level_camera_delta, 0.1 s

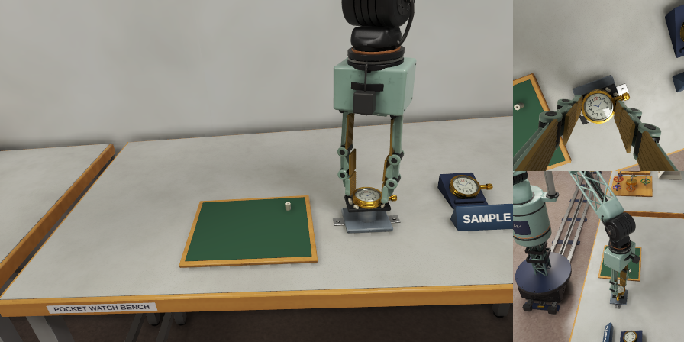R 183 401 639, 0 100 0, 86 0 -51, 57. Camera 489, -5 48 88, 100 9 0

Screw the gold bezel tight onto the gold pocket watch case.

R500501500500503500515
